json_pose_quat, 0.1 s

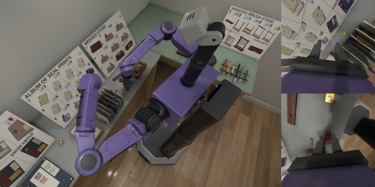R 376 88 53, 0 0 -100, -82 -58 0, 24. L 459 342 174, 46 11 -88, -72 -53 -44, 44. Base. Camera -43 462 949, 31 -39 -87, -72 -69 5
{"right": {"position": [0.376, 0.088, 0.053], "rotation": [0.002, 0.889, -0.459, -0.001], "gripper": 0.024}, "left": {"position": [0.459, 0.342, 0.174], "rotation": [0.163, -0.856, 0.457, -0.179], "gripper": 0.044}, "base": [0.000, 0.000, 0.000]}

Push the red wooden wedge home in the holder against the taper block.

{"right": {"position": [0.376, 0.088, 0.057], "rotation": [0.002, 0.888, -0.459, 0.000], "gripper": 0.000}, "left": {"position": [0.458, 0.342, 0.174]}}
